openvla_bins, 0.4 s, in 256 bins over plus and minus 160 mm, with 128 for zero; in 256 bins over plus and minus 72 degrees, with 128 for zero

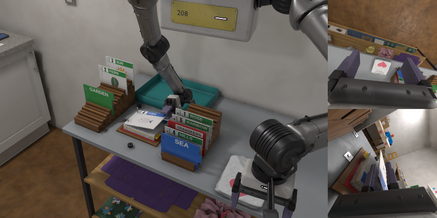R 8 24 1468, -51 52 -69, -22 -85 -48, 18. L 205 207 675, 0 82 57, -92 -23 33, 94. Base. Camera 943, 0 -82 -57

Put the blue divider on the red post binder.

141 110 104 130 128 127 49 128 128 128 128 128 128 255 128 128 128
